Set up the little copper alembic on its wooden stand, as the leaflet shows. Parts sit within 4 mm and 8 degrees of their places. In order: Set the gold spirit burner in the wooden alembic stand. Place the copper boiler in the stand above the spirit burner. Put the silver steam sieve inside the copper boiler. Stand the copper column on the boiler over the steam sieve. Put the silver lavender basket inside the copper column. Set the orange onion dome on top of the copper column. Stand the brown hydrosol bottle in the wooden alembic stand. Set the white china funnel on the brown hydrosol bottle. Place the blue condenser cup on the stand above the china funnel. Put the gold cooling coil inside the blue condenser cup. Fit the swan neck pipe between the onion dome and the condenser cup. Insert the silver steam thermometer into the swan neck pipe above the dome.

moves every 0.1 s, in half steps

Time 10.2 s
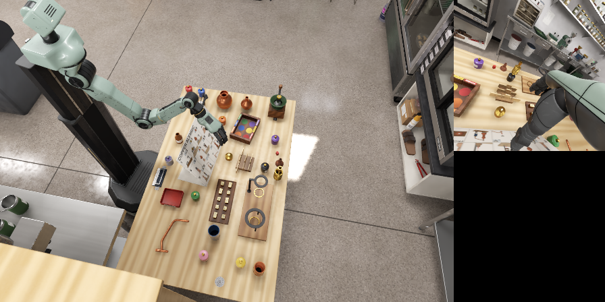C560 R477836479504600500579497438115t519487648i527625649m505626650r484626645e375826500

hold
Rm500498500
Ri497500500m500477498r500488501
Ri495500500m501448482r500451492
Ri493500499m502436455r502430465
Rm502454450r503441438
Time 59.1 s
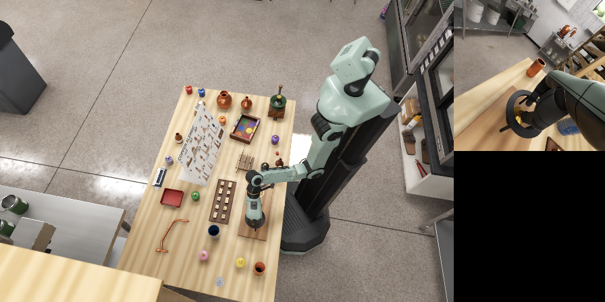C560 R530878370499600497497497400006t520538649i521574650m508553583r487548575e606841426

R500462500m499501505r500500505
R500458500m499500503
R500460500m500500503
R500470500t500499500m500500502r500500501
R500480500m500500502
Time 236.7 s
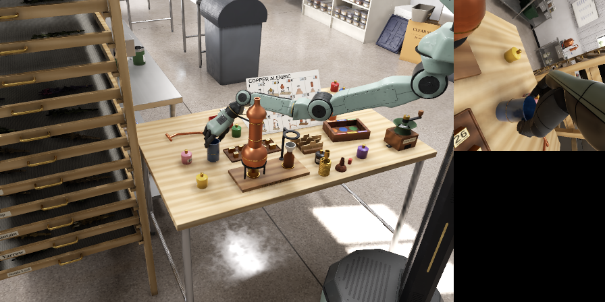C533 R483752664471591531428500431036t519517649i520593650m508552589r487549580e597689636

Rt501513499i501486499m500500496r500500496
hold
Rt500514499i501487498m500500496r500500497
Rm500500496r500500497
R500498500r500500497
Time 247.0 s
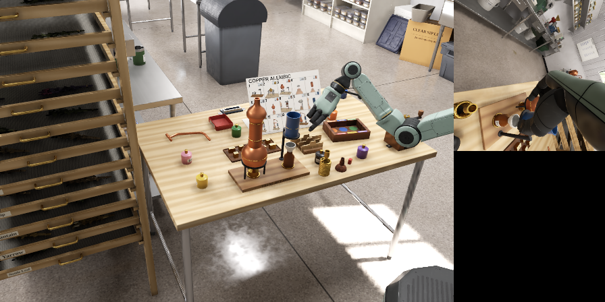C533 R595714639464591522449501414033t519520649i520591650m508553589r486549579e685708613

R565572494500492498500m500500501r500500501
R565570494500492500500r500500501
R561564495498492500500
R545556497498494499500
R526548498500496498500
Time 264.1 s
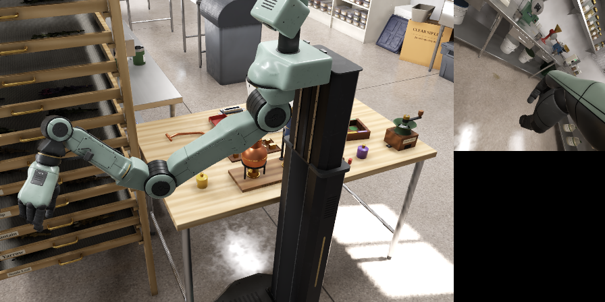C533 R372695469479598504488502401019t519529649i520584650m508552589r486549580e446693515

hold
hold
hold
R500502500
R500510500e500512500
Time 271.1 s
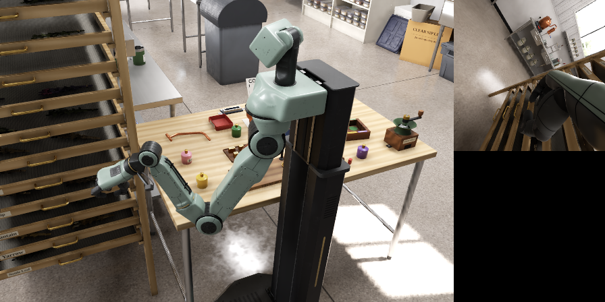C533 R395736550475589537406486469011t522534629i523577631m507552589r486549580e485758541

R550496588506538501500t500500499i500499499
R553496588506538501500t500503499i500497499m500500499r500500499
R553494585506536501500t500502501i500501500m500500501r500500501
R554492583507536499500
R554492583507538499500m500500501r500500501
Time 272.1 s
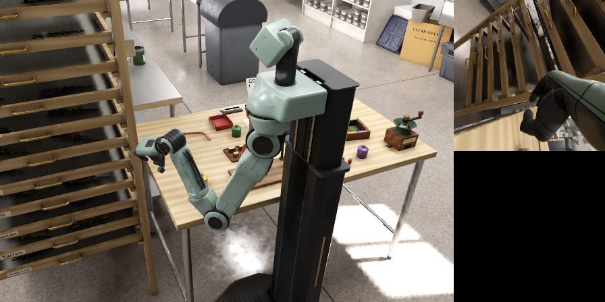C533 R424732596503586551407483533010t522536629i523577630m508552590r486549580e493760550

R545496597499536498500
R539498600497534500500
R534500603496532501500
R530502604493530501500
R524504606491528502500
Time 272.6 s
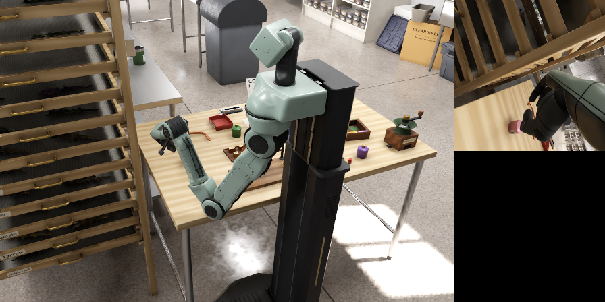C533 R437732626519589543425485564010t522536629i523577630m508552590r486549580e491757562

R518508609491526505500
R515512608489524506500
R515516608489522506500
R514518610489520509500
R513520608489520509500
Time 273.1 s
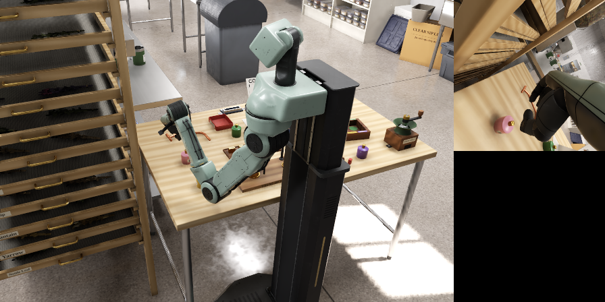C533 R443736655522594527442490581010t522536629i523577630m508552590r486549580e490750579

R513524608489518509500
R513528608490518510500
R514530607490518513500
R514532604491518515500
R518534601493518513500
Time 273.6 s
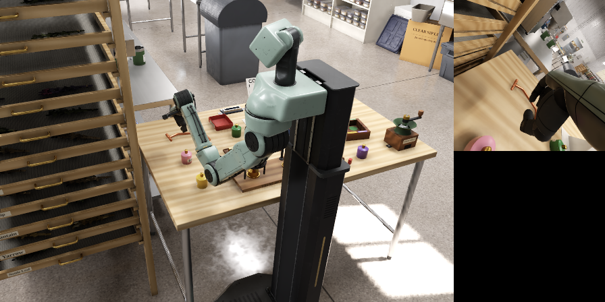C533 R446744684516598513459495591010t522536629i523577630m508552590r486549580e492742595

R519538600494518512500
R519542600496516514500
R518544599496516514500
R520546595496518514500
R517548589497518515500
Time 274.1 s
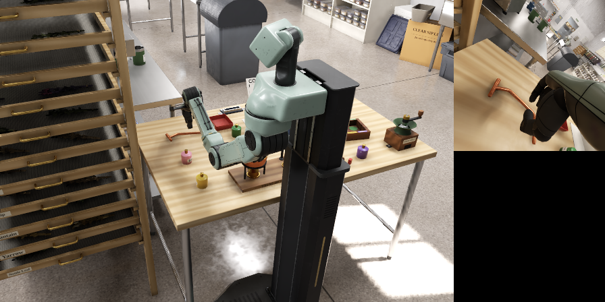C533 R452756710507600504476498597010t522536629i523577630m508552590r486549580e496732609

R513548574500514513500
R508544558500510510500
R502532534501506507500
R496520514
R495508504
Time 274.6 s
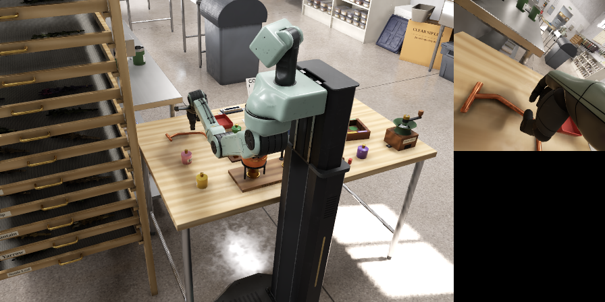C533 R454766724499600502485498599010t522536629i523577630m508552590r486549580e497724616

R497502500
hold
hold
hold
R493508498500502500500
R485516497
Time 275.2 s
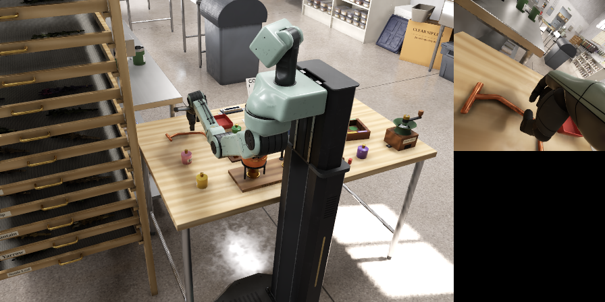C533 R453767723499600503485497599010t522536629i523577630m508552590r486549580e497724615

R479528496
R476536496
R481538495502502499500
R490534498
R496524498
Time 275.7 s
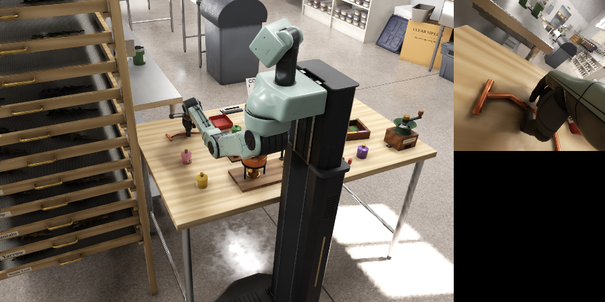C533 R448776723500600503487497599010t522536629i523577630m508552590r486549580e494724614

R499512498
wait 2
Rt500499500
hold
Rt500501500i500498500
R500504500t500504500i500495500
hold
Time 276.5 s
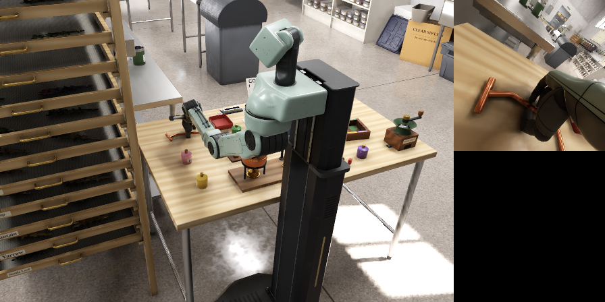C533 R448778723500600503487497599007t522537628i524576630m508552590r486549580e494724614

R500506500i500496500
Ri500496501
Ri500496501
Rt500502501i500496501
Rt500503500i500495500
Rt500501499i500499499r500500499
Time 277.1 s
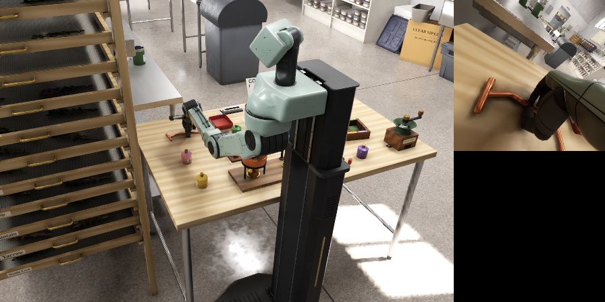C533 R448778723500600503487497599001t522541629i524569631m508552590r486549580e494724614

Rt501505497i501495497m500500497r500500497
Rt502509495i502492495m500499496r500500496
Rt502510495i502490495
R500506500t501510496m500500496r500500496
Rm500500496
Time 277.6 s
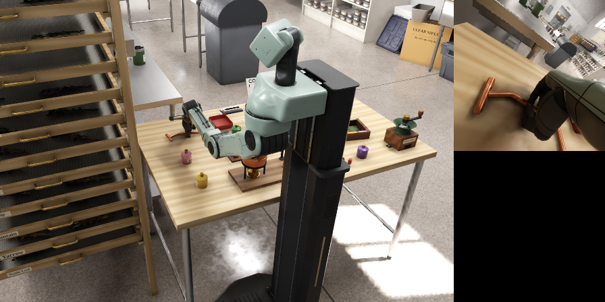C533 R448778723500600503487497599000t523542627i525567629m508552585r486549576e494724614

Rm500500496r500500497
Rt501510496m500500496r500501497
R502506499
Rm500500496r500501497
hold
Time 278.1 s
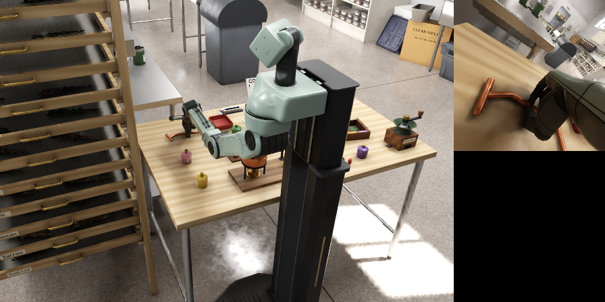C533 R448778723500600503487497599000t522542627i525567629m508552579r486550571e494724614

Rm500501497r500501497
hold
hold
R502498499m500501499r500501499
R500488497
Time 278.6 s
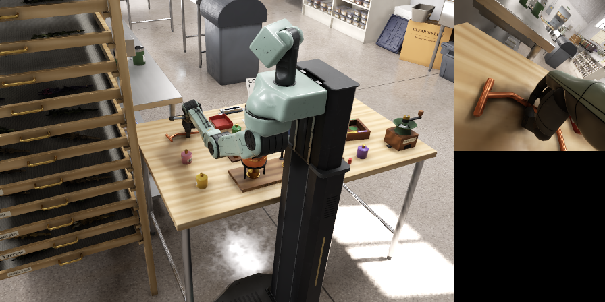C533 R448778723500600503487497599000t522542627i525567629m508553576r486551568e494724614

R498470491
R501454482504502502500
R501448466507504502500
R501450453510504502500
R500448449511506501500
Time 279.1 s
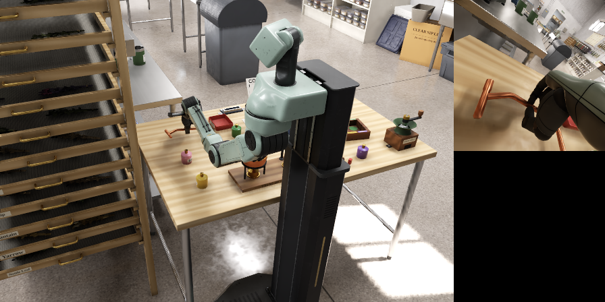C533 R448767716498600508489491599000t522542628i525567629m508554575r486552567e495733607

R501448440513508503500
R500446436513506503500
R499442426514508502500
R499434419515510503500
R499432413517510502500
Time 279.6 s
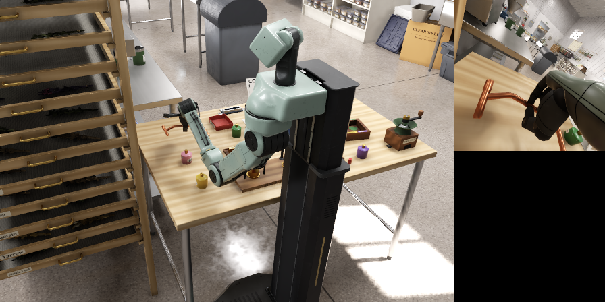C533 R448751698496597523497477597000t522542628i525567629m508554575r486552567e496746593

R499430413517508502500
R498430414515508503500
R496430416514510502500
R496430416516510500500
R496430416516508500500
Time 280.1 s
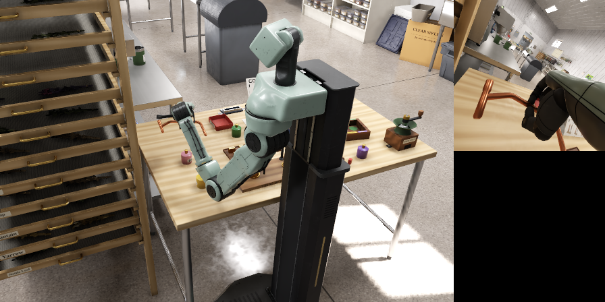C533 R447732675496592539506461592000t522542628i525567629m508554575r486552567e493752580

R499430416517508502500
R501432415517510502500
R504434412517508502500
R505436411520508502500
R508438408522508502500
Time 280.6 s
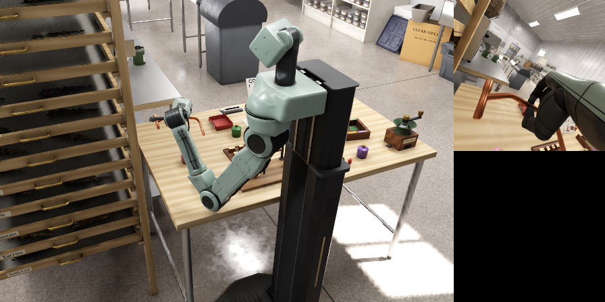C533 R448713652497583555514446583000t522542628i525567629m508554575r486552567e489754568

R510442407525508503500
R509444406527506501500
R506446405527506501500
R503446405528504503500
R499446406529502505500t503510495i501491496
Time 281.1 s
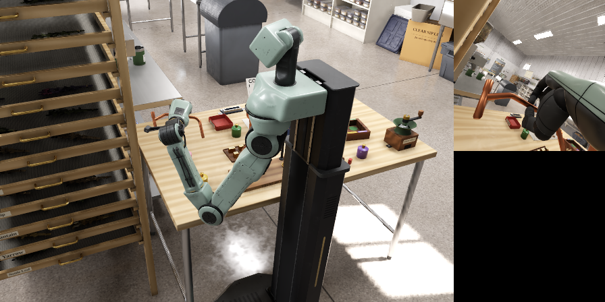C533 R451697626498566575520427566000t522542628i525567629m508554575r486552567e488758552

R490444408532500505500
R480444411532498505500
R471444413531494506500
R468444415531490506500
R469444417532488508500
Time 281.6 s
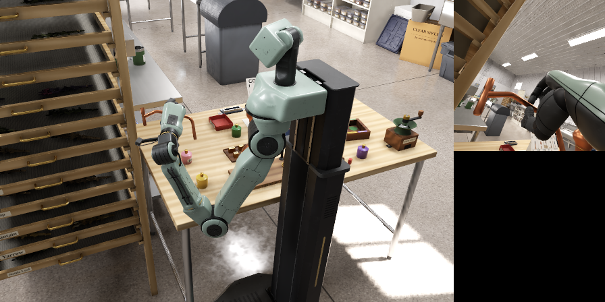C533 R445681603491542590522412543000t523542628i525567630m508554575r486552567e490760538

R473446422533486509500
R481450425533482512500
R486452429533480512500
R495450430531480513500
R501450428528480513500
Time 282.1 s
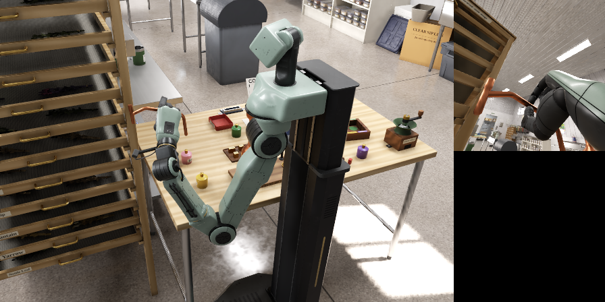C533 R440666582473512596527406520000t523542628i525567630m508554575r486552567e496762531

R503452431523484510500
R504458438516490507500
R503470456509494505500
R501482476
R500490490
